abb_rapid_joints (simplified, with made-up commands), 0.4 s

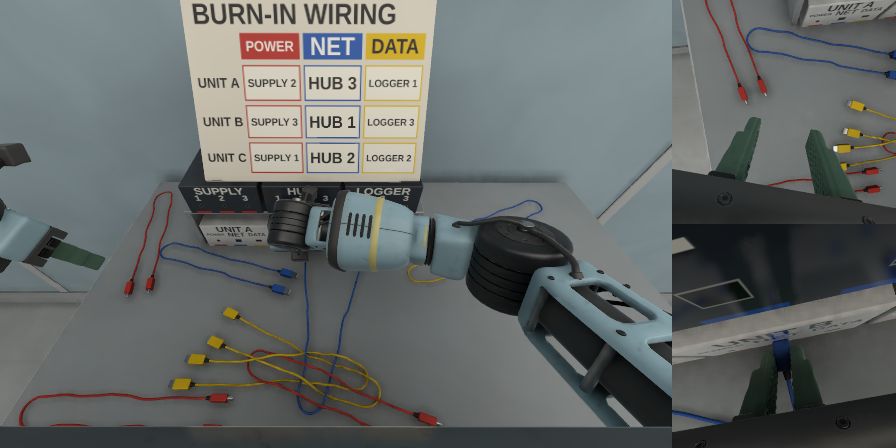R joints 91 -1 -92 74 42 -78 80, 561 70 31, 49 0 -87, 1 -100 0, 14. L joints 104 87 -77 127 87 -78 21, 408 383 204, 30 -11 -95, -35 -94 0, 44. Torso joints 453. Base. Head 0 48. Camera 163 0 547, 67 0 -74, 0 -100 0
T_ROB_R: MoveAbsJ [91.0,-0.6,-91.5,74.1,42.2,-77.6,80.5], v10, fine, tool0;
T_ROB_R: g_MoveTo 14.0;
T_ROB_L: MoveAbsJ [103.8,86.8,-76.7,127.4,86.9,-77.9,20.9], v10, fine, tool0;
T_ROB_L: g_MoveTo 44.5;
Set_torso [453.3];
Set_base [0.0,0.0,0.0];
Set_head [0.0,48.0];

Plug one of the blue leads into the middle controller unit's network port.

T_ROB_R: MoveAbsJ [90.9,-0.3,-91.9,74.6,40.8,-77.2,81.2], v20, fine, tool0;
T_ROB_R: g_MoveTo 25.0;
Set_base [0.2,0.0,0.0];
